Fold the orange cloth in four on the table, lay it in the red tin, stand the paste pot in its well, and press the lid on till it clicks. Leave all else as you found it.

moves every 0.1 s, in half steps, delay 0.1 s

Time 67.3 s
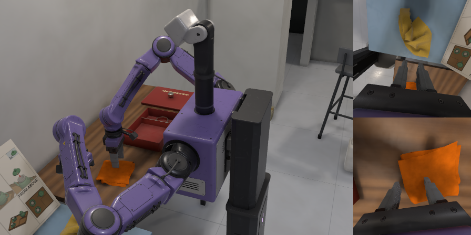C532 R428752571500600495484495401056e480649620 L414710490500600500408500538024e445678416

R500532500500498500493
R498522496
R499512494501500502493
R497510490
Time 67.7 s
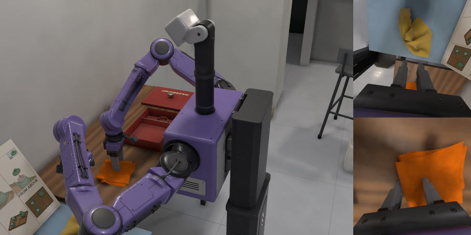C532 R428755571499600495485495401041e478650619 L415710490500600500408500538024e445678416

R499510489500500500494
R498510488
R499510489500500500492
R500510488
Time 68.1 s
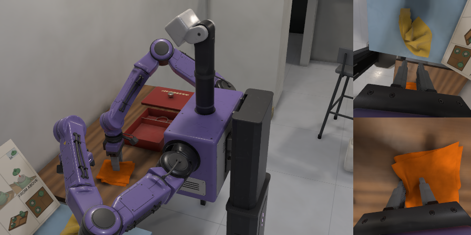C532 R427755569499600494485494401027e478650618 L414710490500600500408500538024e445678416

R500510491502500499493
R500510488
R499510489501500497493
R500510488
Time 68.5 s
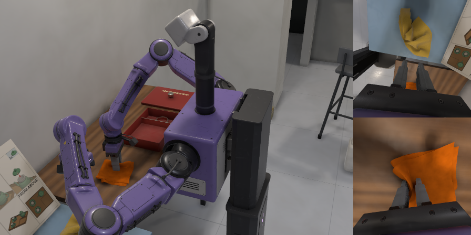C532 R427755567499600495485494401014e477650616 L414710490500600500408500538024e445678416

R500510488500500500493
R499510489500500500493
R499510489
hold
